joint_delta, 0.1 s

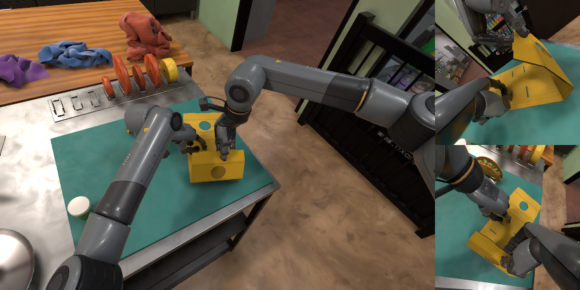R joints 89 44 -85 73 -82 81 -124, 552 -27 114, -56 10 -82, 81 -14 -57, 0, tips 17 37 122, 24 49 124, 6 51 122, -13 51 122. L joints 48 27 -34 76 73 -72 -39, 648 51 21, 0 -3 -100, -27 96 -3, 0, tips 36 -78 94, 30 -110 120, 6 -40 65, -13 -37 60. Torso joints 563. Base. Camera 218 181 636, 55 -30 -78, -33 -94 13

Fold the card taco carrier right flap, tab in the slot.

R501491502469502505481500t504526489i498480489m500499500r500497499 L506496486488488496503500t500500500i499510503m500500501r500500500 B500500500
